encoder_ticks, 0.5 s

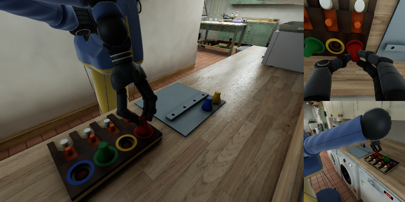R joints 121 54 -119 113 -67 1 55, 789 -333 1008, 33 7 -94, -6 100 5, 15, tips 0 -20 176, 15 19 178, -15 17 178. Torso joints 630. Camera 1090 -551 1310, -63 55 -54, 65 76 1
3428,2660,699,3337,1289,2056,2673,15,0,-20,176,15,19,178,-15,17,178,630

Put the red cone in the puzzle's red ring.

3419,2660,699,3338,1294,2049,2673,1,0,-10,173,15,12,175,-15,10,175,630
